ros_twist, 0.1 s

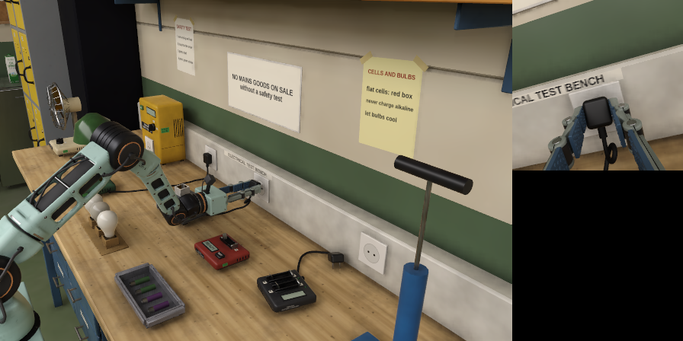R 790 198 97, 100 5 0, 5 -100 -1, 36. Camera 51 -917 697, 52 77 -37, 83 -56 0

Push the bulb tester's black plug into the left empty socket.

twist: {linear: {x: 0.004, y: -0.001, z: -0.027}, angular: {x: 0.00, y: 0.00, z: 0.00}}
gripper: {position: 0.034}
